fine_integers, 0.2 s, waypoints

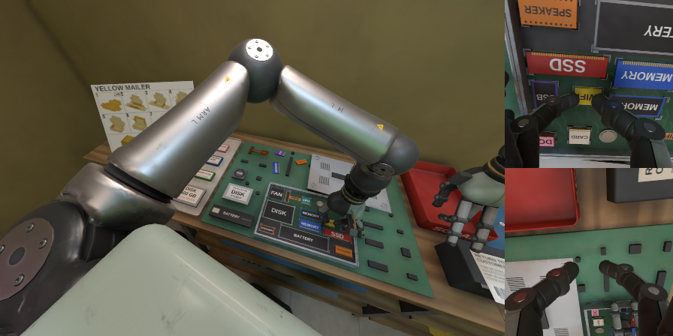R 576 -294 136, 1 0 -100, -98 -20 -1, 21, tips 0 -20 145, 23 102 129, 0 19 147, -23 102 129. L 454 -59 36, 0 2 -100, -22 98 2, 12, tips 0 12 145, 23 -86 140, 0 -18 146, -23 -89 139. Base. Head 30 48. Camera 120 39 552, 58 34 -74, 50 -86 0
57574,-29432,13569,-24345,19800,-76,2111,0,-2006,14508,2303,10235,12941,0,1875,14654,-2303,10245,12938,45434,-5941,3624,3457,-31196,-314,1222,0,1201,14457,2303,-8640,14044,0,-1791,14555,-2303,-8927,13945,0,0,0,5276,8327

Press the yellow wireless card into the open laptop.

57742,-29467,13497,-24355,19808,-68,2140,0,-1967,14514,2303,10263,12916,0,1902,14660,-2303,10241,12990,45489,-5873,3710,3458,-31191,-324,873,0,1352,14410,2303,-9340,13644,0,-1539,14506,-2303,-9512,13501,9,8,0,5276,8327
